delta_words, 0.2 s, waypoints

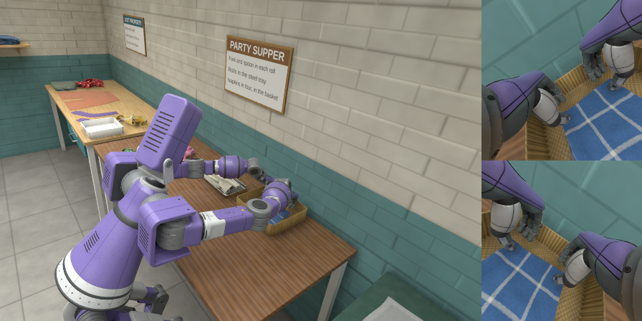R 293 888 1223, -4 99 11, 71 -5 70, 27, tips 15 26 124, 21 68 126, 4 68 125, -12 67 122. L 229 888 1306, 10 99 -7, -86 5 -51, 27, tips 15 -26 124, 21 -67 125, 4 -68 125, -13 -68 122. Base. Camera 937, 3 46 89, 100 -7 0

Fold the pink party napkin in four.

R up 26 near 3 tipaway 1 tipright 1t500500500i500501500m500499500r500500500 L left 2 up 26 tipaway 2 cw 1 tipright 1 open 1t500500500i500500500m500500501r500500500 B500500500
